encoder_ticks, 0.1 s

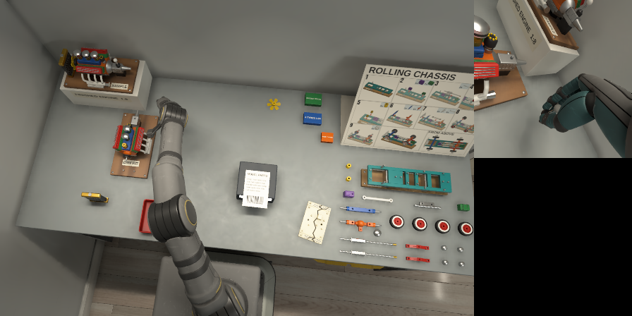R joints -35 49 -22 73 45 28 -38, 613 246 86, 0 2 -100, 87 49 1, 6, tips 13 27 104, 18 46 106, 4 46 105. Torso joints 522. Base. Camera 145 -33 1153, 31 3 -95, 11 -99 0
1651,2605,1795,2877,2557,2371,1621,6,13,27,104,18,46,106,4,46,105,522,0,0,2048

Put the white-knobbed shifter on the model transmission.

1553,2676,1731,2750,2504,2418,1790,0,14,37,102,17,39,103,4,43,103,522,0,0,2048
